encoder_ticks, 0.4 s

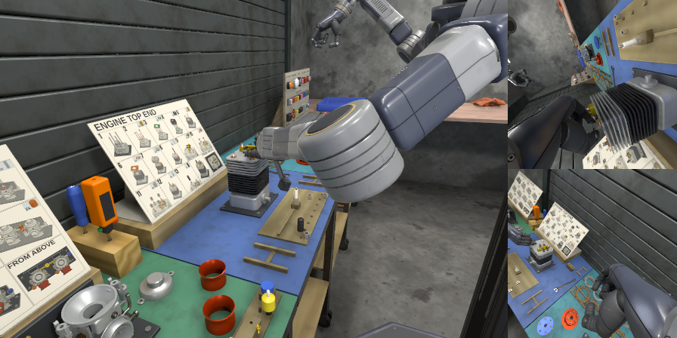R joints 74 87 -42 72 94 -102 -15, 460 -443 465, -6 17 -98, 94 34 0, 12, tips 17 28 106, 18 66 108, 7 44 74, -10 41 66, -21 39 59. L joints 44 62 -106 86 -40 6 22, 578 9 185, 89 -28 -37, 31 95 1, 0, tips 14 -39 122, 16 -59 126, 7 -45 63, -10 -43 56, -22 -42 51. Torso joints 674. Base. Camera 232 735 457, 39 -84 -37, -91 -41 -4
2887,3038,1565,2869,3119,882,1875,12,17,28,106,18,66,108,7,44,74,-10,41,66,-21,39,59,2553,2750,840,3031,1598,2121,2301,0,14,-39,122,16,-59,126,7,-45,63,-10,-43,56,-22,-42,51,674,0,0,2048

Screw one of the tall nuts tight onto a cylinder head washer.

2885,3038,1563,2864,3118,883,1872,13,18,27,107,17,67,108,7,44,74,-10,41,66,-21,39,59,2556,2751,832,3040,1598,2119,2303,6,15,-32,123,15,-63,125,7,-45,68,-10,-42,61,-22,-41,54,674,0,0,2048
